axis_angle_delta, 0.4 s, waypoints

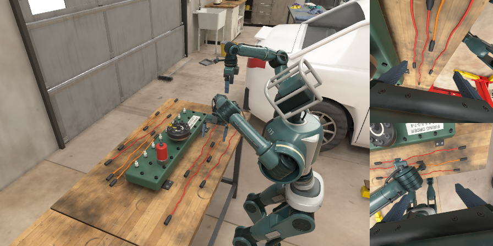R 393 -177 384, 0 -3 -100, 7 -100 3, 110. L 421 -14 142, 0 51 -86, -100 0 0, 110. Base. Camera 51 1151 990, 36 -77 -53, -91 -41 -2

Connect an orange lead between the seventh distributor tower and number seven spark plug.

right position: 2.9 -7.1 -6.7; rotation: -0.37 0.12 0.92 22.1
left position: 0.0 0.0 0.0
